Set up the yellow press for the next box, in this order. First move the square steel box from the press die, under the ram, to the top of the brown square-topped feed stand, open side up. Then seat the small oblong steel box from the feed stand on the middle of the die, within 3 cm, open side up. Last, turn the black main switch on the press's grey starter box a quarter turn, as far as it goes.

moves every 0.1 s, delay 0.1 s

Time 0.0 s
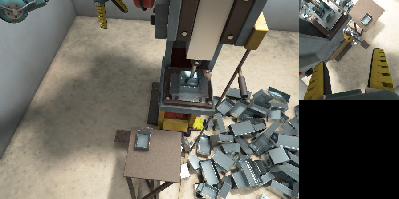C557 R464624431531594487436510424092e386590401

hold
R500501500
R500503500e500503500
R500507500e500507500
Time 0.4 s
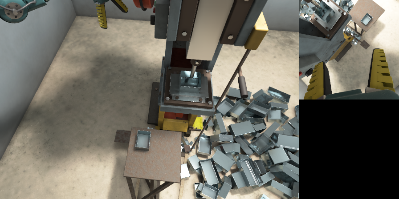C557 R464624431531594487436510424092e386590401

R500510500e500511500
R500513500e500514500
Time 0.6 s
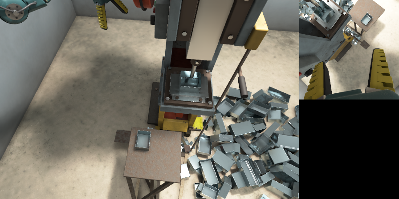C557 R464625431531594487436510424092e386591401

R500516500e500517500
R500519500e500519500
